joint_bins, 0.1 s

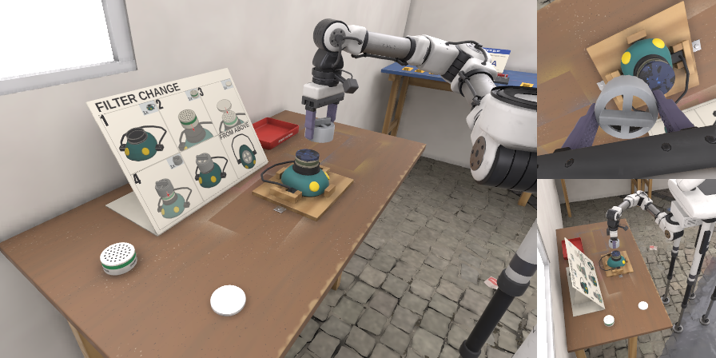R joints 72 102 -73 118 -71 98 -120, 638 -70 973, 1 1 -100, 18 98 1, 73. Torso joints 563. Base. Camera 302 644 1280, 49 -71 -51, -82 -58 2

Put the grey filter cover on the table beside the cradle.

133 132 125 125 130 126 152 146 128 128 128 128
